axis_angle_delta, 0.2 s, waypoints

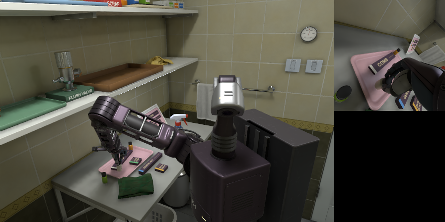R 280 -539 926, 0 0 -100, -42 -91 0, 15, tips 13 26 104, 19 54 105, 5 54 105, -8 35 49, -18 33 44. Base. Camera 368 444 1564, -32 -87 -37, -93 36 -4

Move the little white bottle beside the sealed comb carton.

position: -0.6 0.8 -1.6; rotation: 0.00 -0.06 1.00 2.7; gripper: 0.0; thumb: 0.1 1.0 -0.3; index: -0.1 -0.5 -0.1; middle: 0.0 -0.5 -0.2; ring: 0.0 0.1 -0.1; little: 0.0 0.1 -0.1
base: 0.0 0.0 0.0
